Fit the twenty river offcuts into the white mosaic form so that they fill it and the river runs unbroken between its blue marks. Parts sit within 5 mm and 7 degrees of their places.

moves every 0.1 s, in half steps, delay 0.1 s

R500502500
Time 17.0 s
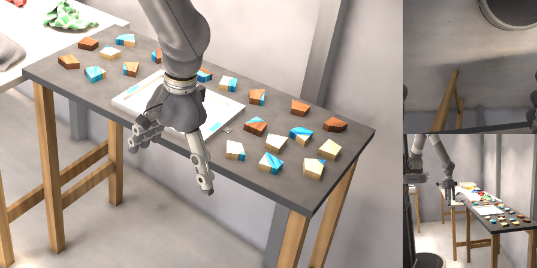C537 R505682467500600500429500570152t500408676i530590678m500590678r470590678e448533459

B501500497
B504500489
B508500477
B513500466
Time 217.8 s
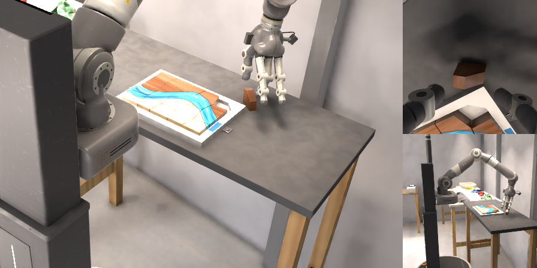C537 R559713602487599496535500406062t500456676i530623659m500541678r470624657e494594565

R500504500
hold
hold
hold
R501502498498500503500
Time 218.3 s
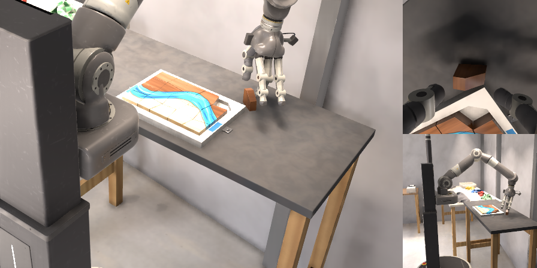C537 R559713602487599496535500406062t500456676i530623659m500541678r470624657e494594565

R501506498496500507500
R502510501496500511500
R502512501494500515500
R504512500493500517500
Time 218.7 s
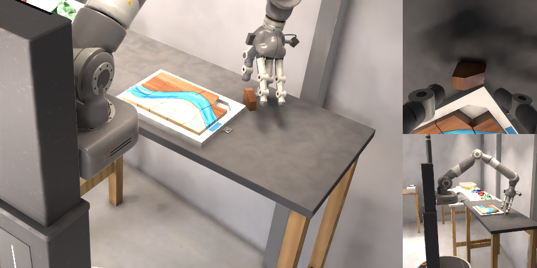C537 R560714602482598493535500406062t500456676i530623659m500541678r470624657e497597566

R503514499494500518500
R503516499495500516500
R503520499497500510500
R500524500
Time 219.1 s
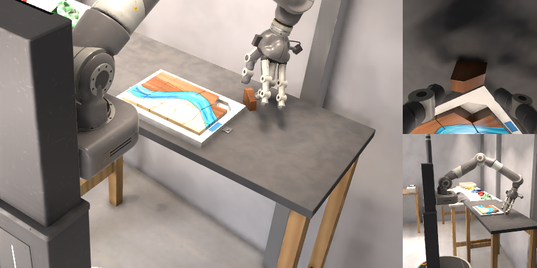C537 R560716602470595488535499406062t500456676i530623659m500541678r470624657e504605568

R498526499499500502500t500503500i500502498m500497500
R500526500i500501499m500495499r500499501
R500526500i500502498m500498500r500501500
R500522500t500503500i500502498m500496499r500499501
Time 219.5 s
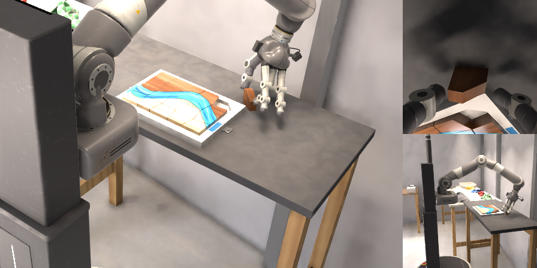C537 R560721602468594487535499406059t500457676i530622659m500539678r470624657e506610569

R500518500t500504500i500503497m500496500r500500501
R500514500t500512500m500490500
R500510500t500503500i500503497m500497500r500500501
R500506500t500502500m500498500r500501500
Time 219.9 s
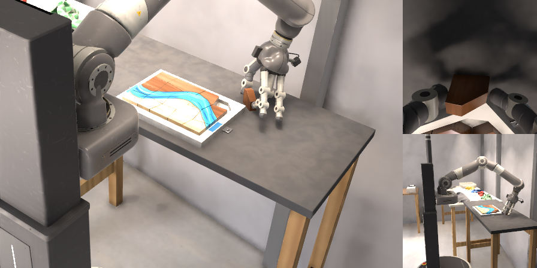C537 R560725602468594487535499406049t500462676i530621660m500534678r470624657e507612570

Rt500501499m500496499r500499501
Rt500505499i500501499m500492498r500497503
Rt500506499i500496503m500491498r500493506
Ri500493506r500492507
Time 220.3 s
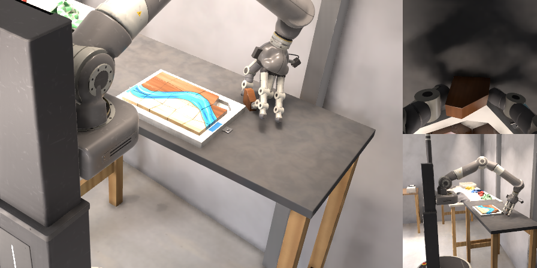C537 R560726602468594487535499406045t500464676i530620661m500532678r470624658e507612570

Rt500506499i500493505m500491498r500490508
Ri500495503r500492506
Ri500496503
Ri500493504r500496503
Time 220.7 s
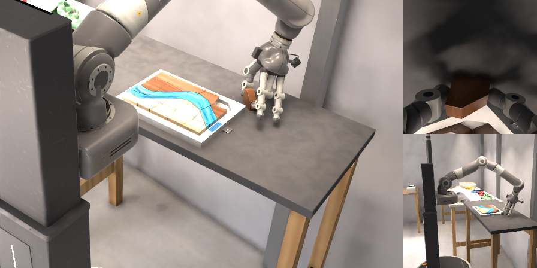C537 R560725602468594487535499406044t500464676i530611668m500532678r470613667e507612570

hold
Ri500497502r500498501
Ri500496502
hold
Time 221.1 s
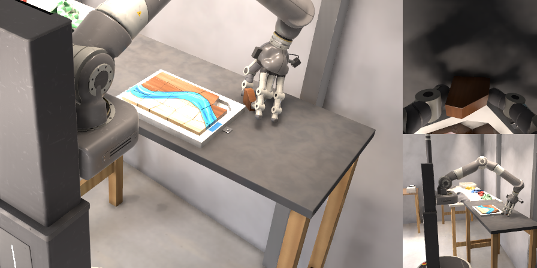C537 R560725602468594487535499406044t500464676i530604672m500532678r470608670e507612570

R498500499i500498501r500497502
R498496499503500499500i500497501r500496502
R500492500
R500490500
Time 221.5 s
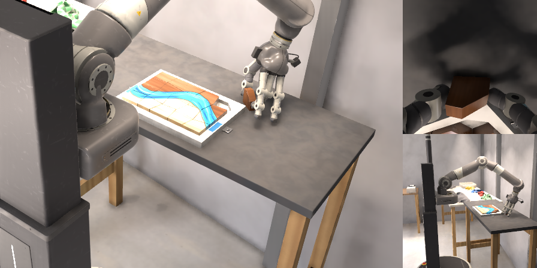C537 R560725602468594488535500406044t500464676i530601674m500532678r470605672e507611570

R500492500501500498500i500496501r500496502
R502494497501500494500
R503494490505500487500i500497501r500496502
R506496485508500479500
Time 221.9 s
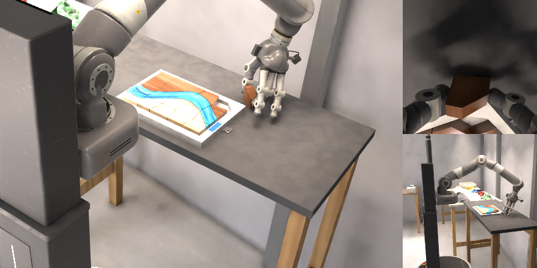C537 R560723602470595489535500406044t500464676i530596675m500532678r470601674e505608569

R508496482509500473500r500497501
R508498482511500469500
R508500482512500468500r500497501
R509500480512500468500
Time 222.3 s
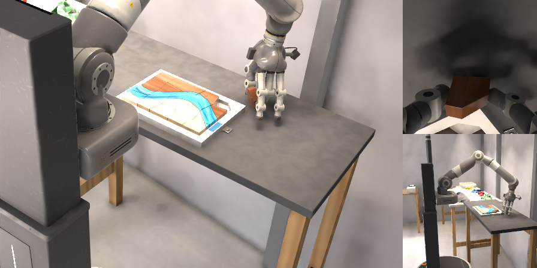C537 R563722598492600498535501406044t500464676i530595676m500532678r470597675e495595565

R508502482509500468500
R508504482509500468500
R508506482511500469500
R509508480512500468500
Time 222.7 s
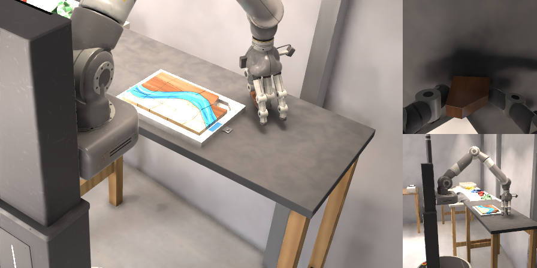C537 R565722594512599505535500406044t500464676i530595676m500532678r470596676e489588563

R509510480512500468500
R509510480511500469500
R509510480509500468500
R510510483510500467500
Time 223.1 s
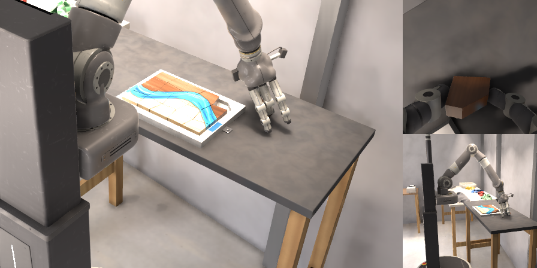C537 R568724590538591514535500406044t500464676i530595676m500532678r470596676e488582556

R505512487511500469500
R502510492510500476500
R499506497507500483500
R499506502503500490500
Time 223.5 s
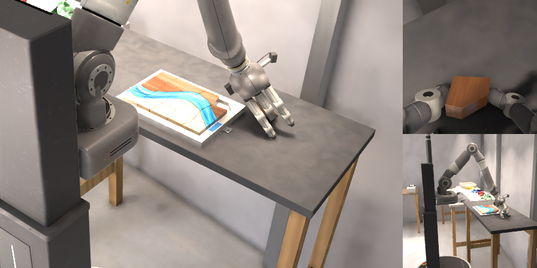C537 R569725587556581520535500406044t500464676i530595676m500532678r470596676e494581551

R502510501500500500500
R503512499499500506500
R502514501498500515500
R504514500497500521500
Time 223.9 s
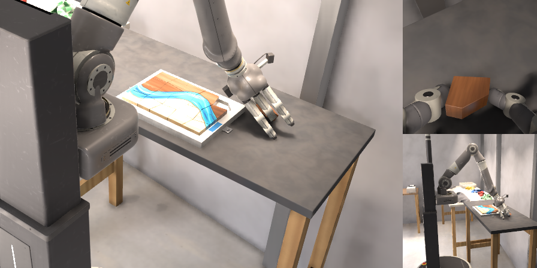C537 R569726587556580520535498406044t500464676i530595676m500532678r470597675e493582552

R503516499494500526500
R503516499493500531500
R503514502492502533500
R503512502492502533500
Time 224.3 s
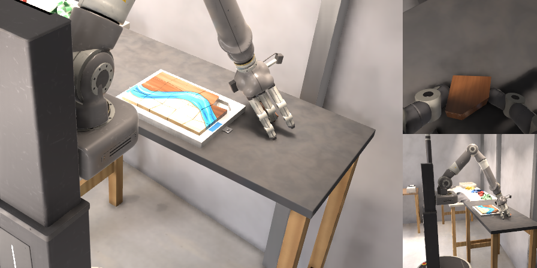C537 R570727587541590514536498407044t500464676i530595676m500532677r470598675e490584557

R503510502494502529500
R503510499495500525500
R500508500496500514500
R498508499499500506500
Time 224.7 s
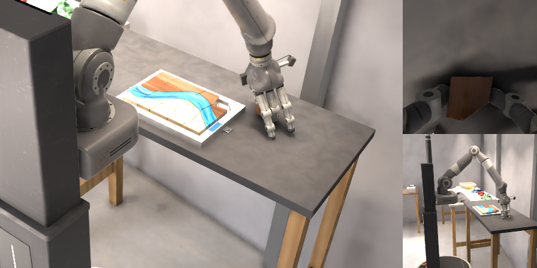C537 R570728588522597508535500406044t500465676i530595676m500532677r470597675e492588561

hold
hold
Rt500504499m500494499r500498501
Rt500501500m500498500r500499500
